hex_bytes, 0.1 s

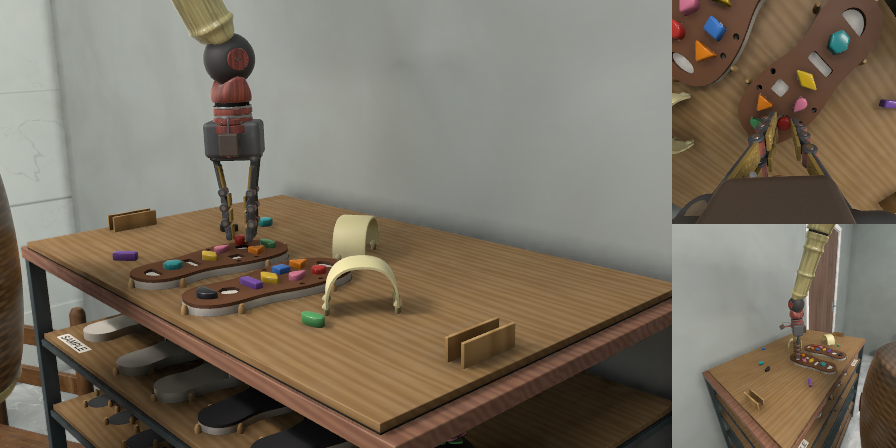R -170 307 1263, 1 100 0, -100 1 9, 21. Base. Camera 369, -1 24 97, 100 3 0

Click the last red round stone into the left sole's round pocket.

7FE7FE82D800800800E8F800800800
